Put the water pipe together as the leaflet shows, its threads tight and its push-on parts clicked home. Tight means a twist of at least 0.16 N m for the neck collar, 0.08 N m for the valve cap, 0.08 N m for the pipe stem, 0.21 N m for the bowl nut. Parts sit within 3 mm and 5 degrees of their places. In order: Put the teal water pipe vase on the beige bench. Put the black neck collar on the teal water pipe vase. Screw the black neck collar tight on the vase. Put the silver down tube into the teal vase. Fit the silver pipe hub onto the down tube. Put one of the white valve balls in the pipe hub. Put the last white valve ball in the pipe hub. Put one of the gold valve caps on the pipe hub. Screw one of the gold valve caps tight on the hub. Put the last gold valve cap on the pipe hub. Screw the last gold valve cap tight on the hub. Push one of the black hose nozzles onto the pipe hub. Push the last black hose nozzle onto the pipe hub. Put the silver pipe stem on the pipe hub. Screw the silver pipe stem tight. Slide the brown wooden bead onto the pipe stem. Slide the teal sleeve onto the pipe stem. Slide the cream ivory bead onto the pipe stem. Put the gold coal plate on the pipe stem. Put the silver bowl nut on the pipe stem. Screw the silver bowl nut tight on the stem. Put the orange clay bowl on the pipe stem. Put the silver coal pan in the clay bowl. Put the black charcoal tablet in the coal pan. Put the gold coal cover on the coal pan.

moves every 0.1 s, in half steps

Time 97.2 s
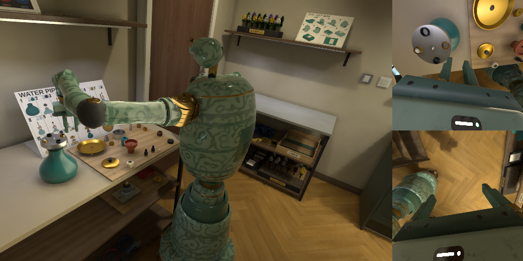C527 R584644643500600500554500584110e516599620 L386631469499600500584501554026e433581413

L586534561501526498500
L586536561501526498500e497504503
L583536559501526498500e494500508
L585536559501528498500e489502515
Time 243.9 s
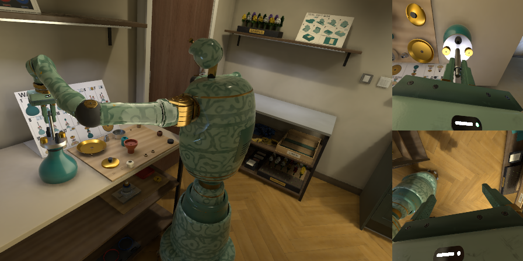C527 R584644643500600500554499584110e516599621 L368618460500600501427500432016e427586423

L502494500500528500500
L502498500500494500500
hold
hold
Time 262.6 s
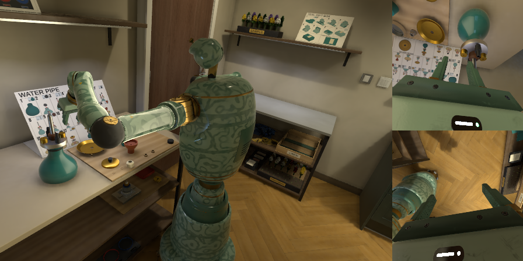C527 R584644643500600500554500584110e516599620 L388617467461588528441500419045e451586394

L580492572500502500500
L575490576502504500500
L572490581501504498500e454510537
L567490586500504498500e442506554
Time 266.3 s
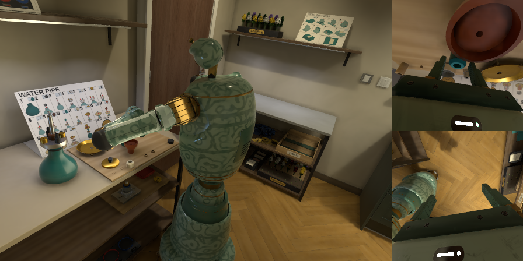C527 R584644643500600500554500584110e516599621 L420673534465588532432500426054e428622445

L500510500
L501510498
L501508498
hold
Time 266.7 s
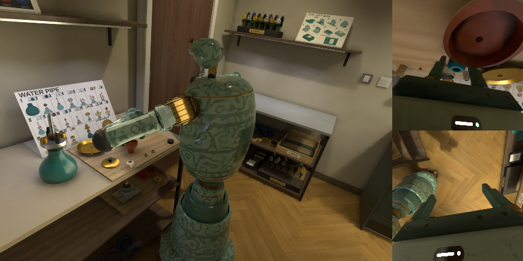C527 R584644643500600500554500584110e516599621 L420675534465588532432500426054e428623444

hold
L500498500502500500460
L500498500502500500460
L500498500500500500461
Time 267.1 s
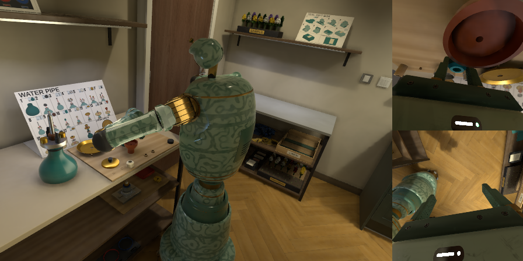C527 R584644643500600500554500584110e516599621 L420675534466588532432501426039e428623444

hold
hold
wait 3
L500480498
L498458492500498500500
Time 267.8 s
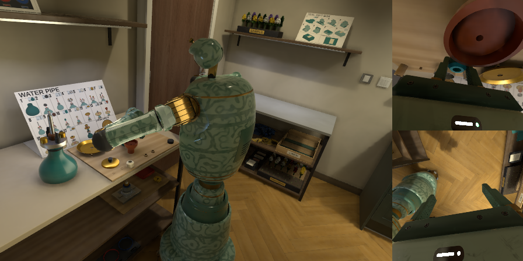C527 R584644643500600500554500584110e516599621 L420673534466588532432501426039e428622444

L486442479
L472434464500498500500
L464428449500496498500
L458424441
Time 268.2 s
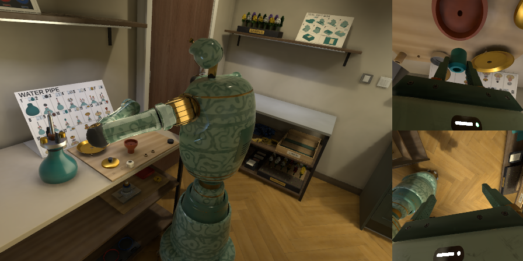C527 R584644643500600500554500584110e516599621 L415659526465588532434501425039e426613437

L456422439500498500500
L456422439500496500500
L456422439
L456422439498496500500
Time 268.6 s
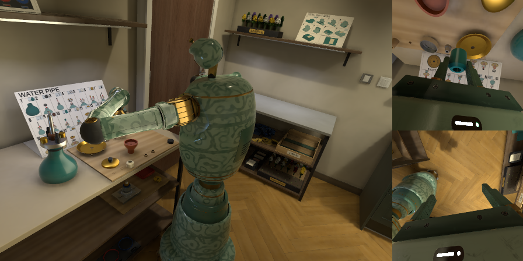C527 R584644643500600500554500584110e516599621 L405642513465588532435502424039e428602424

L456422439
L456422439500498500500
L456422439500496500500
L456422439
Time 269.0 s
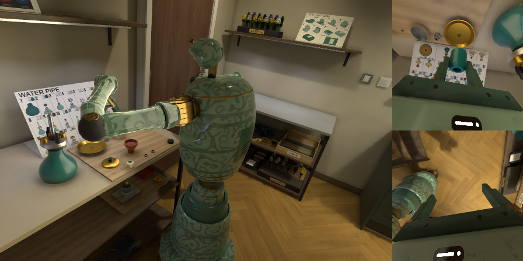C527 R584644643500600500554500584110e516599621 L396625500464588531437501422039e432594414

L456424439500496500500
L456422439
L458422441500496500500
L458424441
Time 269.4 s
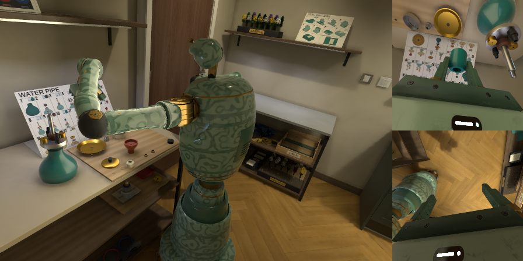C527 R584644643500600500554500584110e516599621 L386608487464588530439502421039e435588410

L455428437498496500500
L452434434
L449454428499496502500
L448474426
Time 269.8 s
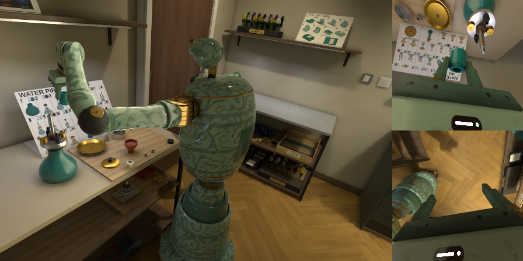C527 R584644643500600500554500584110e516599621 L375594472463588529440502420039e435585409

L455492435500496502500
L465506451500496500500
L478516471
L491520488
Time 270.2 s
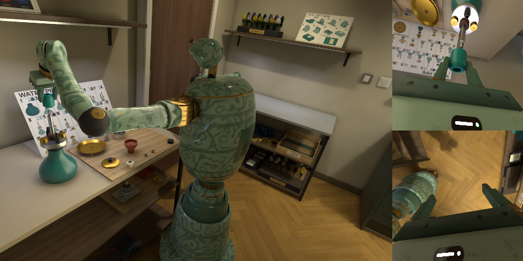C527 R584644643500600500554500584110e516599621 L367595461463588529442502419039e436586408

L499514496
hold
hold
hold
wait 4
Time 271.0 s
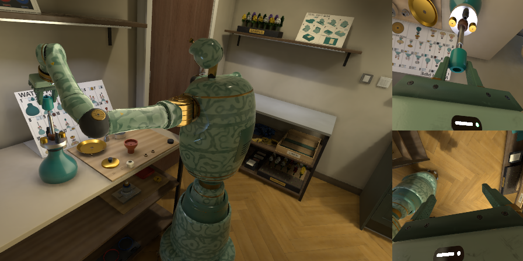C527 R584644643500600500554500584110e516599621 L367597460462588528442501419039e437586407

L502502500
L502506500500498502500
L502508500
L502508500
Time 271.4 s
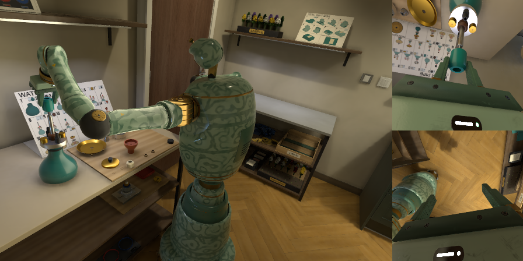C527 R584644643500600500554500584110e516599621 L367598460461588528443501418039e438587406

L500508500
L500510500
L502510500
L502508500
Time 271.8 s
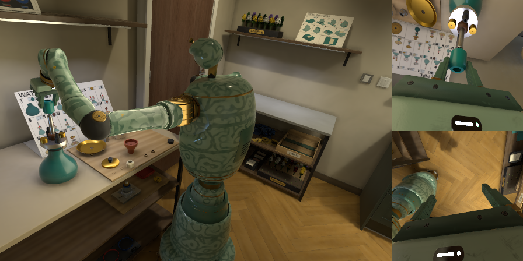C527 R584644643500600500554500584110e516599621 L367601461461588528443501418039e438587405

L501508498
L501510498
L500510500
L500508500
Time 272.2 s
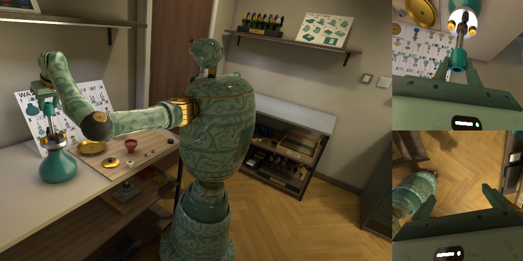C527 R584644643500600500554500584110e516599621 L367603460461588528443501418039e439588405

L502508500
L502508500
L502506500
hold
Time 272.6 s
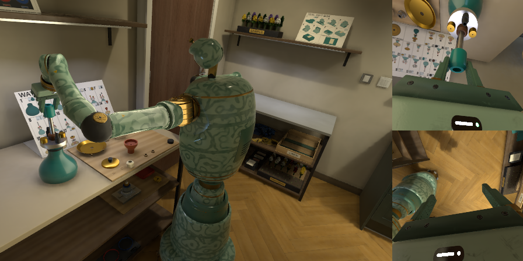C527 R584644643500600500554500584110e516599621 L367605460461588528443501418039e440588404

hold
hold
L500514500
L500530500
L502544500
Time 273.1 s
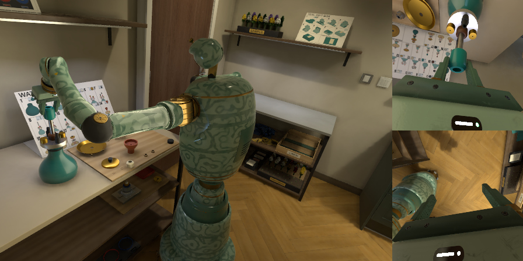C527 R584644643500600500554500584110e516599621 L367608460461588528443501418039e441588403

L502552500
L502552500
L502546500
L502532500
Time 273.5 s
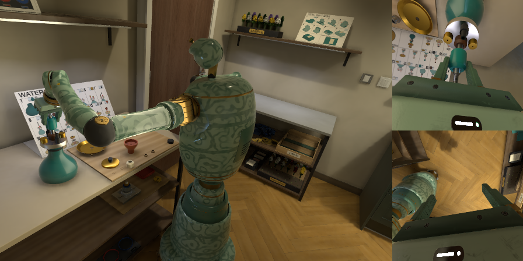C527 R584644643500600500554500584110e516599621 L367619460461588528443501418039e443589401

L502520500
L500514500
L500512500
L502508500
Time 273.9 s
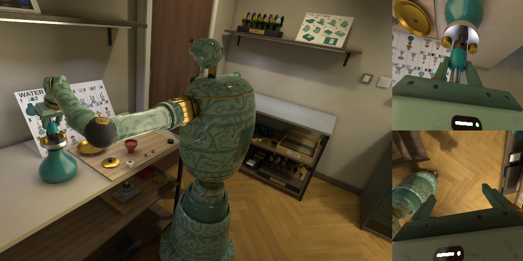C527 R584644643500600500554500584110e516599621 L367623460461588528443501418039e444590400

hold
hold
hold
L500500500500500498510
